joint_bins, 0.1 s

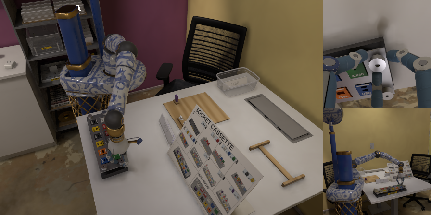R joints 57 68 -35 64 38 59 11, 215 -579 65, 0 0 -100, -27 -96 1, 34, tips 0 -25 147, 21 13 147, -22 12 147. Torso joints 525. Base. Camera 489 -1253 962, -10 76 -64, 99 11 -2

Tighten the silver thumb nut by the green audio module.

131 125 136 130 119 123 89 61 128 128 128 128 128 128 128 128 128 128 128 128 128
